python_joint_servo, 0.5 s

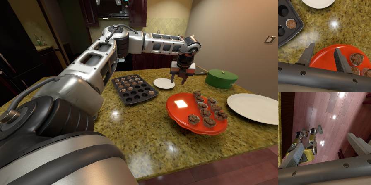R joints 10 136 15 98 140 -104 17, 300 -355 396, 0 0 -100, 0 -100 0, 110. L joints 114 39 -115 79 -89 78 71, 581 285 177, 28 18 -94, 54 -84 0, 50. Torso joints 465. Base. Head 49 35. Camera 97 67 441, 53 62 -58, 76 -65 0
right.servo_j([0.170, 2.368, 0.269, 1.718, 2.452, -1.811, 0.304])
right.gripper.move(0.110)
left.servo_j([1.983, 0.679, -2.009, 1.374, -1.547, 1.353, 1.233])
left.gripper.move(0.050)
torso.move(0.465)
base.move(0.000, 0.000, 0.000)
head.move(0.861, 0.620)

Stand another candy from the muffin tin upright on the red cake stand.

right.servo_j([0.170, 2.368, 0.268, 1.720, 2.451, -1.810, 0.304])
left.servo_j([1.994, 1.004, -2.019, 1.456, -1.507, 1.378, 0.880])
